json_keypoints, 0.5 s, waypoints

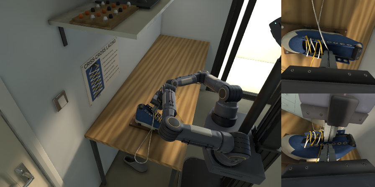R 519 -81 136, 34 84 -41, 83 -6 56, 2. L 519 -47 143, 36 -3 -93, 93 -7 36, 3. Base. Camera 363 818 1047, 21 -73 -65, -96 -28 0
{"right": {"points": [477.3, -182.3, 185.7, 509.4, -80.4, 129.9, 527.9, -81.8, 142.4]}, "left": {"points": [475.7, -43.9, 255.4, 529.5, -48.0, 147.6, 508.4, -46.4, 139.4]}, "base": [0.0, 0.0, 0.000]}

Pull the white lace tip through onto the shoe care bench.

{"right": {"points": [476.6, -182.7, 184.6, 508.6, -80.7, 128.8, 527.6, -82.2, 141.9]}, "left": {"points": [475.6, -43.9, 255.5, 533.9, -48.4, 149.4, 503.6, -46.1, 137.6]}}
